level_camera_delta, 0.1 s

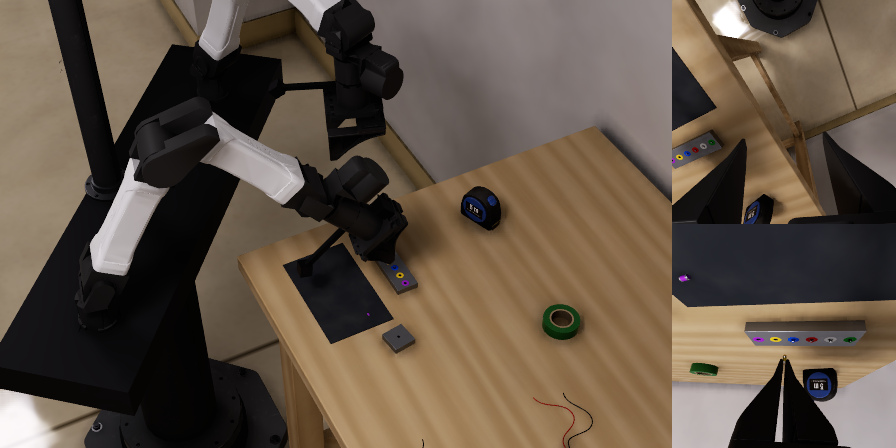R 53 1446 1308, 67 72 18, -25 -1 97, 2. L -42 1355 1516, 4 100 0, -8 1 100, 75. Camera 1497, -2 72 69, 100 3 0

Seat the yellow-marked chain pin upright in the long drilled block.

R508505496503501488498 L500500500
